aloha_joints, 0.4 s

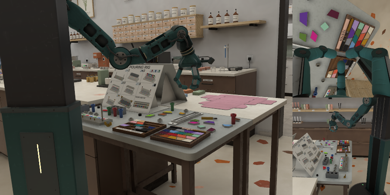R joints 76 36 81 11 -89 145, 198 -506 181, -22 1 -97, -74 65 18, 22, tips 0 -20 136, 17 10 137, -17 10 137. Torso joints 811. Base. Camera -947 -469 362, 97 13 -18, 13 -99 -5
[1.322, 0.628, 1.421, 0.196, -1.547, 2.525, 0.15, 0.000, -0.020, 0.136, 0.017, 0.010, 0.137, -0.017, 0.010, 0.137, 0.811, 0.000, 0.000, 0.000]

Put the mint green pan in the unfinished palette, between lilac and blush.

[1.290, 0.712, 1.225, 0.153, -1.357, 2.395, 0.15, 0.000, -0.020, 0.137, 0.017, 0.010, 0.137, -0.016, 0.009, 0.136, 0.811, 0.000, 0.000, 0.000]
